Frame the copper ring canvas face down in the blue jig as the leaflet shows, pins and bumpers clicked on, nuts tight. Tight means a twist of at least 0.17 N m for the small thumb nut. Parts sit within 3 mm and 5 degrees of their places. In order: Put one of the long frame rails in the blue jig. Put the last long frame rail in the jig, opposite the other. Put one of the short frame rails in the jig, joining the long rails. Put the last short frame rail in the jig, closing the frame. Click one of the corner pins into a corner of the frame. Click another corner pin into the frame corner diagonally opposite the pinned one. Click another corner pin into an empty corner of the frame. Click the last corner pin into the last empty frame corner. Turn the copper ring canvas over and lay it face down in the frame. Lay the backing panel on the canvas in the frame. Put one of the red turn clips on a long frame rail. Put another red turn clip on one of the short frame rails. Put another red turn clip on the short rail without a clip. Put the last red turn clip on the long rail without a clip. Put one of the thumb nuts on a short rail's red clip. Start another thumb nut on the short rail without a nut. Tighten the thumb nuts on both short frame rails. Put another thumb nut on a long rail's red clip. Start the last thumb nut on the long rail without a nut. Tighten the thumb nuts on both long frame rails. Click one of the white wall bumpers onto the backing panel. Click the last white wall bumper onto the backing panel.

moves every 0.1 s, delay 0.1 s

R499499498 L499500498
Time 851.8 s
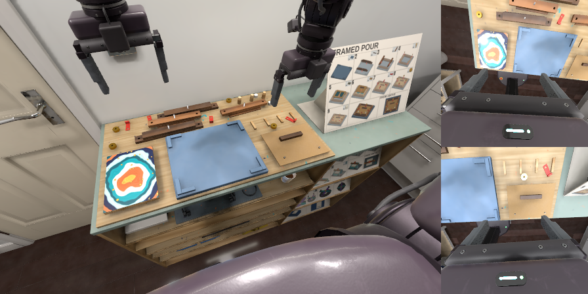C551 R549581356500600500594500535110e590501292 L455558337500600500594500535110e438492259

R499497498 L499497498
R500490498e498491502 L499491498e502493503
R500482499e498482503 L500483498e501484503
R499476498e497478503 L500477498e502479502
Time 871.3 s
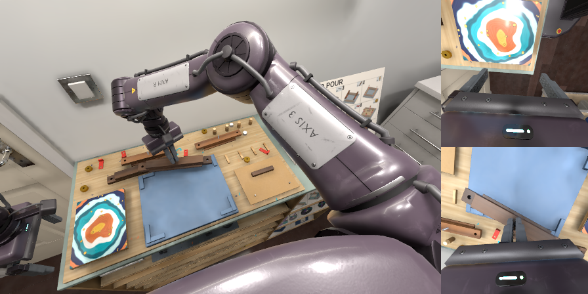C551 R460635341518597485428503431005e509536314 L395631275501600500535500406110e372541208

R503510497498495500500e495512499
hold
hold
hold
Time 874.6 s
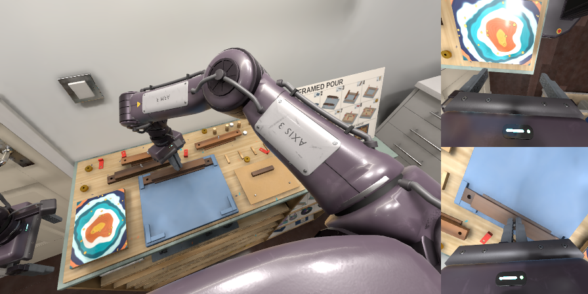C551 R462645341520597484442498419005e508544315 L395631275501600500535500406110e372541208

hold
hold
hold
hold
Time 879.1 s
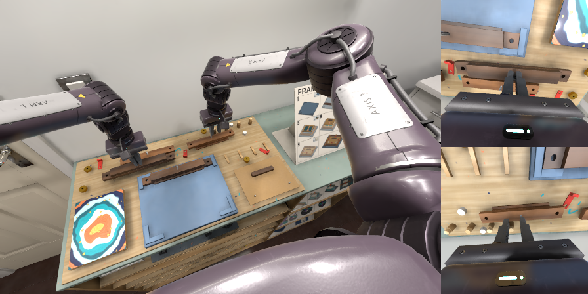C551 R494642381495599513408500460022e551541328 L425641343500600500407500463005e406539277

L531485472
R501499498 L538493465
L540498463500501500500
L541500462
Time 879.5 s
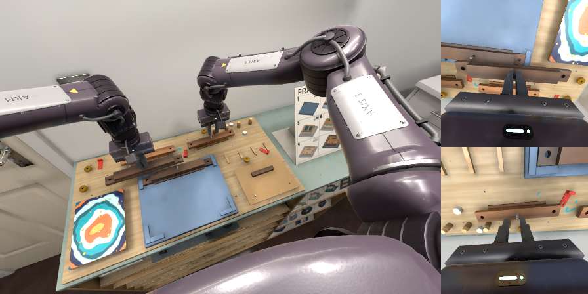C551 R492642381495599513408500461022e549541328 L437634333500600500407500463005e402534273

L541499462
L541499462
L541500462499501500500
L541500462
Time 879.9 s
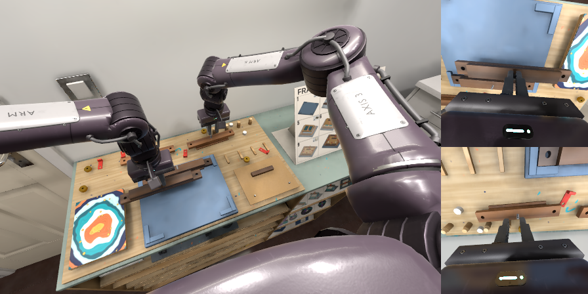C551 R492642381495599513408500461022e549541328 L455634317500600501407500464005e402534274

L540499463
L534502468500501500500e516502511
L526506475
L514512486
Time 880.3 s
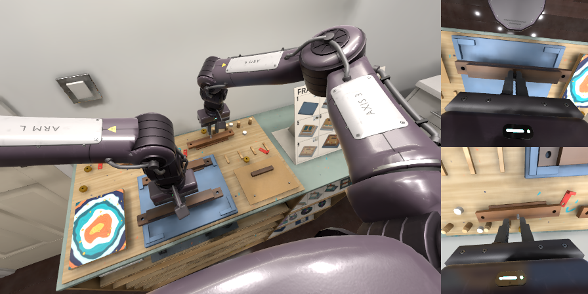C551 R492642381495599513408500461022e549542328 L472635301500600500406500465005e409536279

L505515494
L501510498500500499500
hold
L499499498
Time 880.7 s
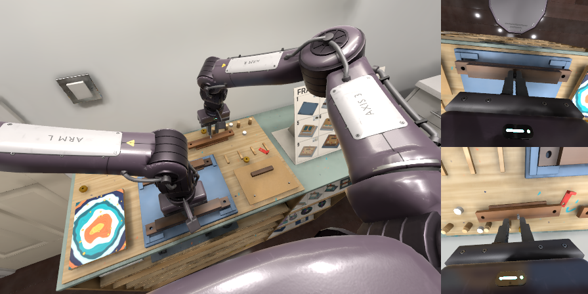C551 R492642381495599513408500461022e548542328 L476640298500600500406500465005e412539281

hold
hold
hold
R499499498 L499500500
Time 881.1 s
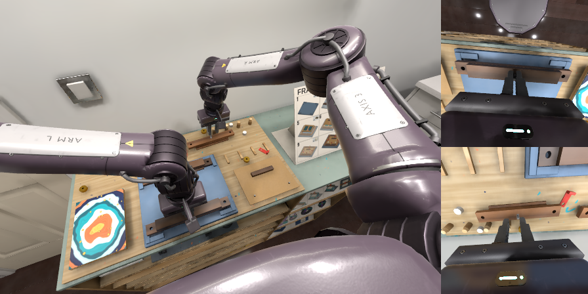C551 R492642381495599513408500461022e549542328 L476640298500600500406500465005e412539281

R498499498
hold
hold
hold
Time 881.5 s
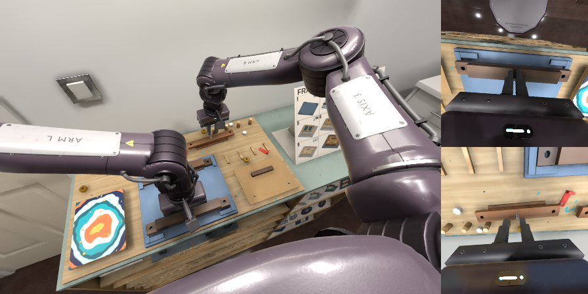C551 R491642381495599513408500461022e548542328 L476640298500600500406500465005e412539281

L500501500499500503500
L500504500499500505500
L500506500499500503500
L500507499
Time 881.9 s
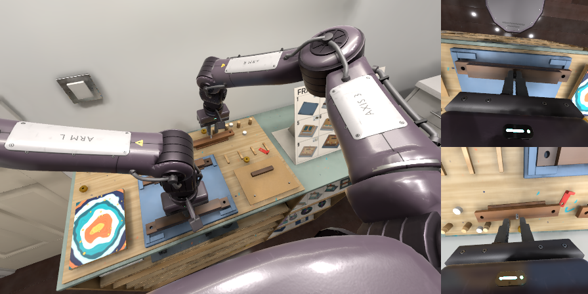C551 R491642381495599513408500461022e548542328 L476642298496600499406496465005e415540282

L501505499
L501502500
L501501499501500499500
L500502498501500498500
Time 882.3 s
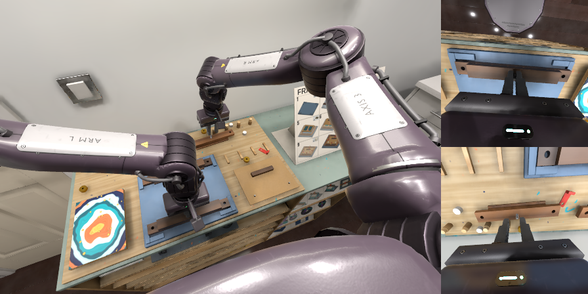C551 R491642381495599513408500461022e548542328 L476644299496600498406496465005e416541283

L499503498501500497500
L499503498501500497500
L500502496
L500501495
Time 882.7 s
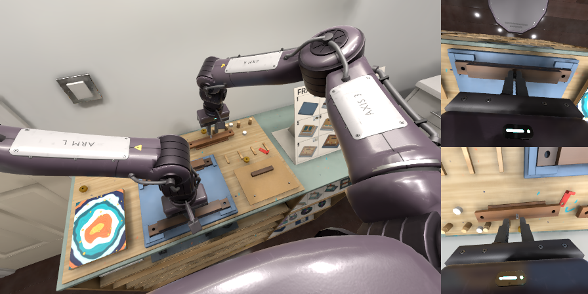C551 R491642381495599513408500461022e548542328 L476645298500600500406500465005e413542282

L500500496
hold
hold
R496506498
R493514499
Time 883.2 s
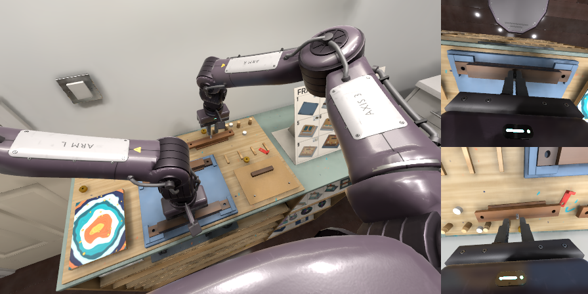C551 R491642381495599513408500461022e548542328 L476646297500600500406500465005e413543282

R495516499
R498514498
R500508498
hold
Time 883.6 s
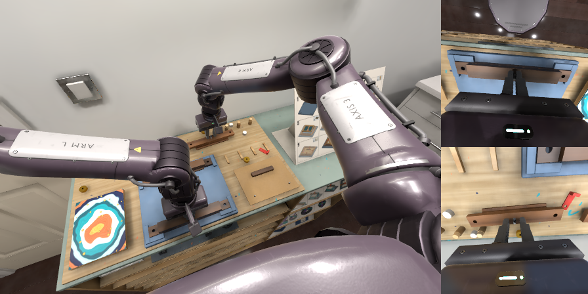C551 R489648381495599513408500461022e545546328 L476646297500600500406500465005e413543282

hold
R500499498500500500478 L500500498500500500517
hold
hold
hold
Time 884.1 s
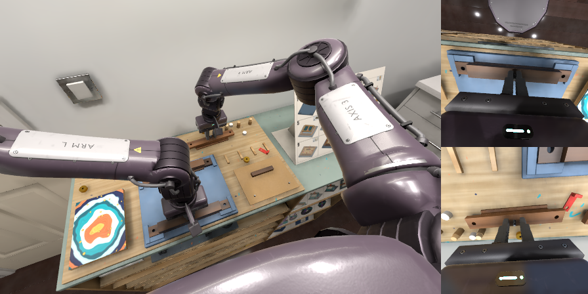C551 R489649381495599513408500461022e545546329 L476646298499600500406500465005e413543282

hold
L500499499
hold
hold
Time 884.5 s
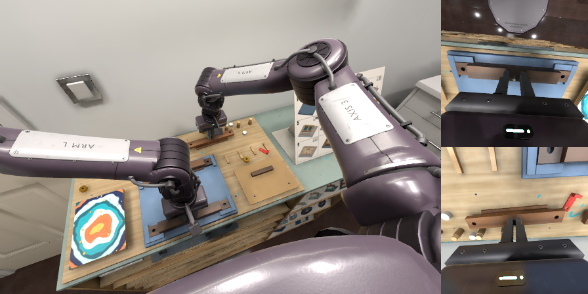C551 R489649381495599513408500461005e545547329 L476646297500600500406500465022e413543282

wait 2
R500486499 L499487499
R500472498501501500500 L498475501
R501464494500504500500 L491474509501500500500
R501465488499508500500 L483479519502500501500e489484491
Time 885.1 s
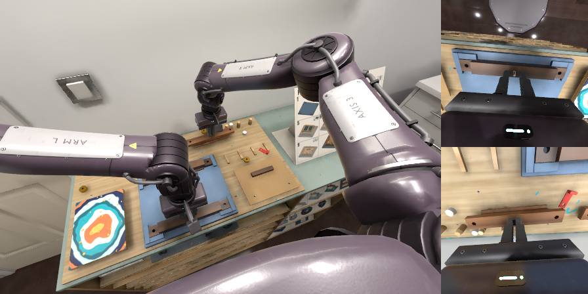C551 R489644381495599513408500462005e547543328 L476640298500600500406500465022e412540281

R502473478498518500500 L473487532504500501500e490488491
R503483468498527500500 L466496541505500502500e489493492
R504492463498532500500 L464500544505501502500
R504497462498533500500 L464499544506501502500
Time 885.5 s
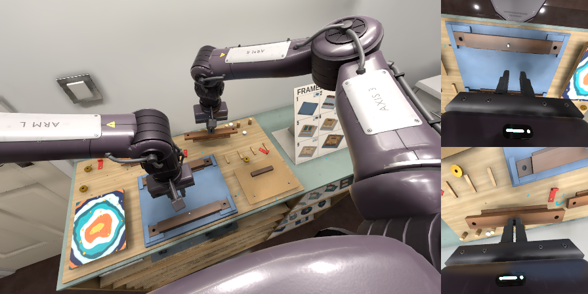C551 R490632373497599512401499487005e552538328 L465635312498600505406500465022e407534277

R504500461498533499500e501500500 L464499544506500502500
R504499461498533499500e499491498 L463499544506500502500
R503499461499533499500e496490498 L463499543506500502500
R504499461500533499500e495490498 L464499543506500502500
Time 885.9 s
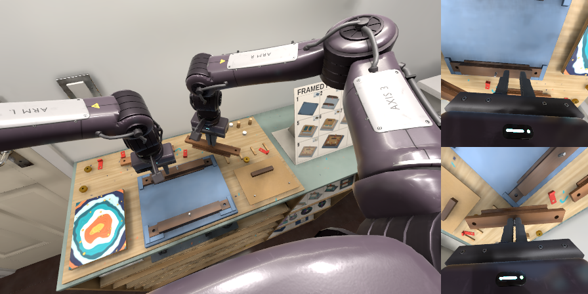C551 R492632356503599510407500537005e555536327 L449635331495599513406500466022e404534275

R504499461500533499500e494490498 L464499544505501502500
R504500461500533499500e493491498 L465500543505501502500
R504501462501533499500e491494498 L471503537505500502500
R504502465501531498500e490496499 L477507528504500501500
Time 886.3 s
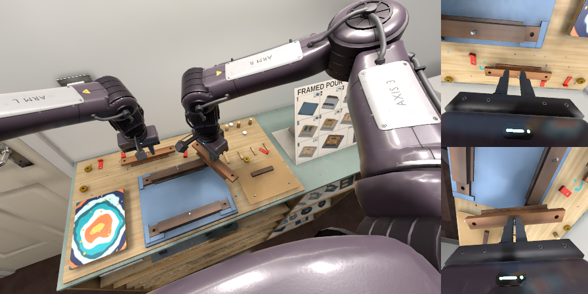C551 R494632340509599507436500577005e554532326 L433635351493598520406500466022e406536277

R503509475501521498500e488498500 L487514516503500501500
R501515488501510499500e489502501 L495518505
R501511495 L500513499501500500500
L501504499
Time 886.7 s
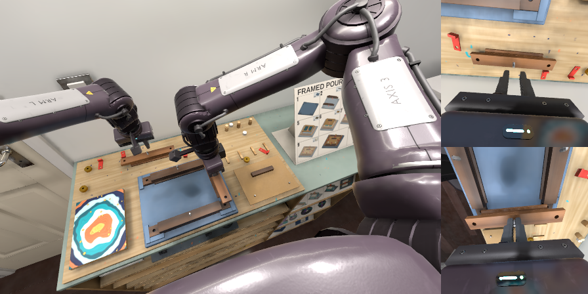C551 R495636329513599505464500593005e550531326 L426641360491597524406500466022e409541280

hold
hold
hold
hold
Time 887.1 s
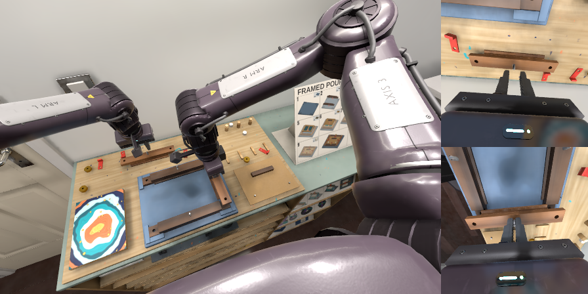C551 R495637329513599505464500593005e550531326 L426642360491597524406500466022e408542279

R500500500498501501500
R501500500496501501500
R502501500495501501500
R502501500496501500500
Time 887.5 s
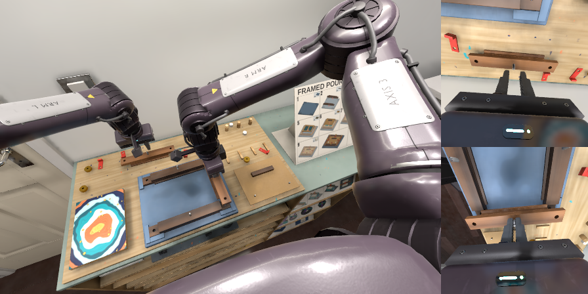C551 R495637329512599502465502594005e551532326 L426642360491597524406500466022e408542279

R502503499497501500500
R501505499
R500505500
R499503501501500500500
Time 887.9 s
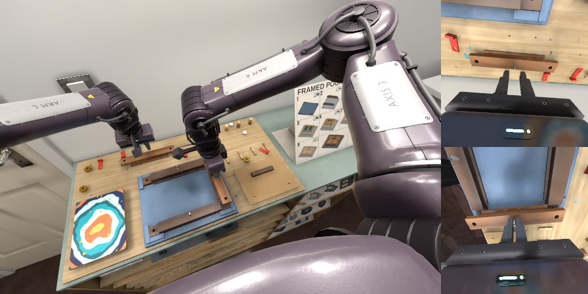C551 R496638329512599497466507594005e552533327 L426642360491597524406500466022e408542279

R499504500505500499500
R500506498508500498500
R499506497506500496500
R499505497503500495500 L500499499
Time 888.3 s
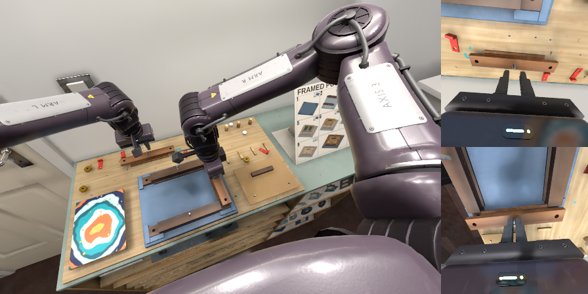C551 R496641330513599502466503594005e549534327 L426642360491597524406500466022e408542279

R499503497
R498501498
R499500498499500505500
R500502498497500508500
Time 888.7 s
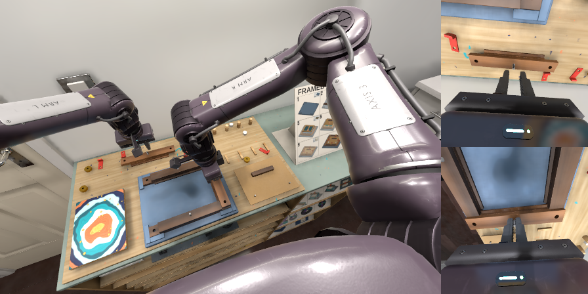C551 R495643329518598506466500594005e545535327 L426642360491597524406500466022e409542279

R501504499497499507500
R501506499
R500504499500500500500
hold
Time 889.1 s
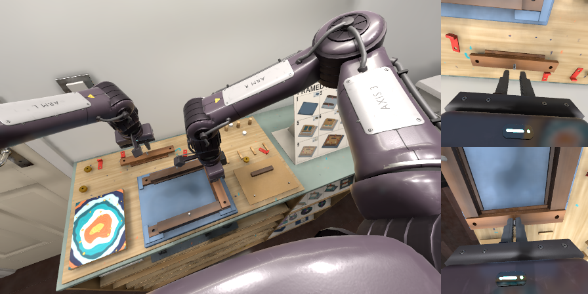C551 R495645329509600503466500594005e551536328 L426642360491597524406500466022e408542279

hold
hold
L502507499
L502514499
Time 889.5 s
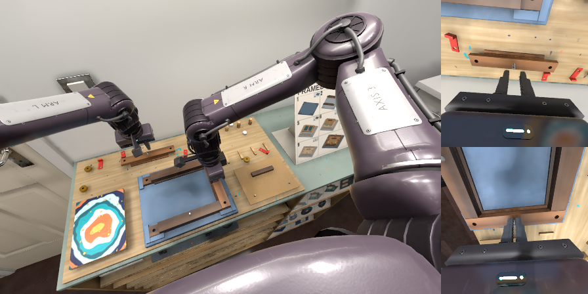C551 R495645329510599503466500594005e551537328 L426642360491597524406500466022e408542280

L501517498
L500514498
L500508499
hold
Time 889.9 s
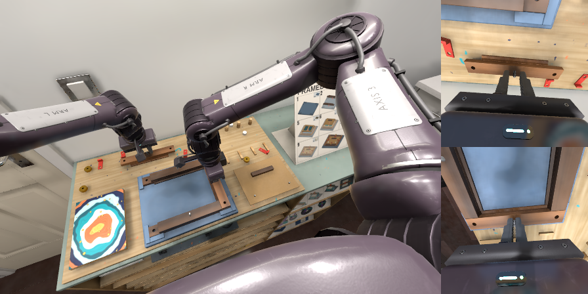C551 R495645329510599503466500594005e551537328 L427648360491597524406500466022e409546281

hold
R500500499500500500517 L500499498500500500478
hold
hold
L500499499
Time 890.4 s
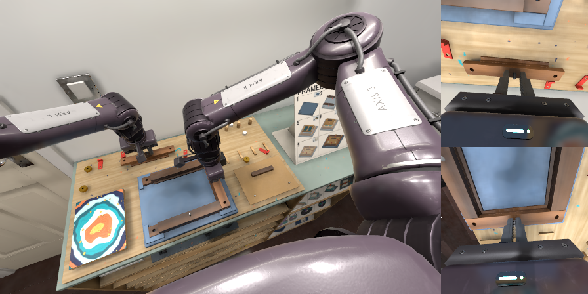C551 R495645329510599503466500594007e551537328 L427649360491597524406500466022e409546281

hold
hold
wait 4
L501498498
hold
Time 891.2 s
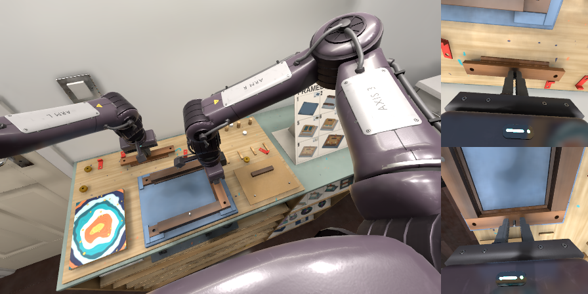C551 R495645329510599503466501594022e551537328 L427649360491597524406500466005e410546281

hold
hold
R501487499 L500486498
R502475501501501500504e504484496 L500472498500499500500
R506473510502507501500 L501465495500496500500
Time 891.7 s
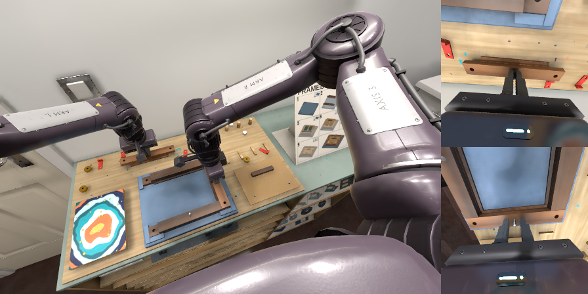C551 R495643329510599503466501594022e552536327 L427647360491597524406500466005e409545280

R512478521502513502500 L503466488499492499500
R519487536503520503500 L507473479498483498500e497485495
R524496546503526504500 L509484469497473497500
R526499550503528504500 L510493464496469497500
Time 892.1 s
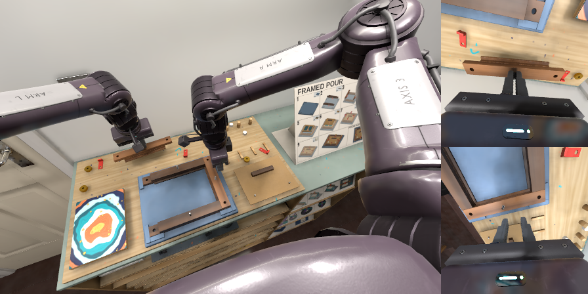C551 R500634339508600505484496599026e560531326 L428633355490597522412501453005e406537278

R526500550504528504500 L509498462496467498500
R525499549504528504500 L510500461497467499500e499499499
R524499548503528505500 L510499461498467500500e503492500
R524498549503528505500 L510499461498467501500e507487501
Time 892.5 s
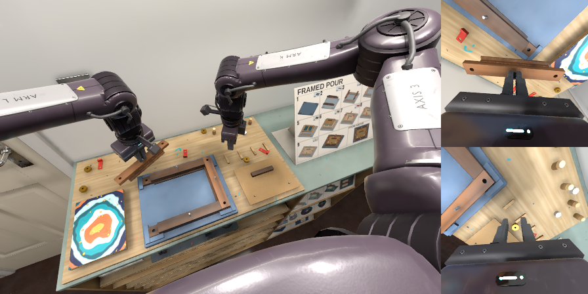C551 R511634361504600507528492596026e569535325 L433632339485598511444501417005e403536275

R525499549503529505500 L510500461498467501500e509485501
R525499549503529505500 L509500462499467502500e509486501
R525499549502528505500 L509499462499467503500e509489502
R524498549502527506500 L509500462500468504500e510489502
